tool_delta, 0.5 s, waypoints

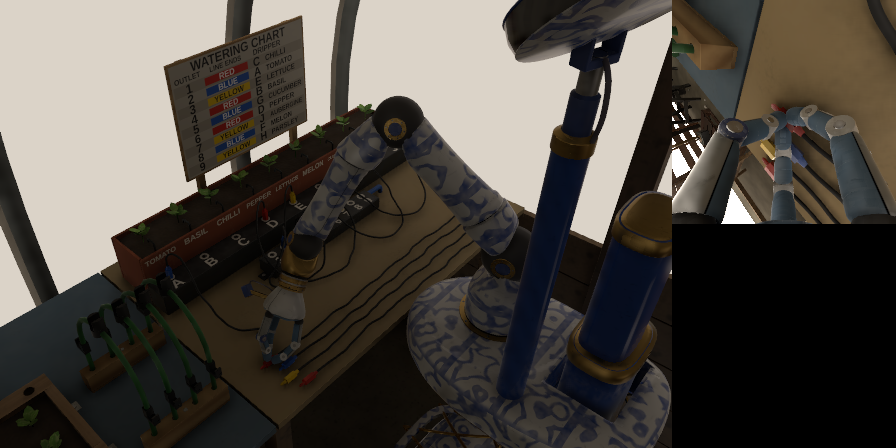R -155 1015 849, -31 78 -55, 62 60 50, 4, tips 0 -5 145, 11 5 145, -12 6 145. Base. Camera 1037, -1 62 79, 100 1 0

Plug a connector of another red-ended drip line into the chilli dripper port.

R516476443490509476496t500504498i489496495m511496495 B500500500
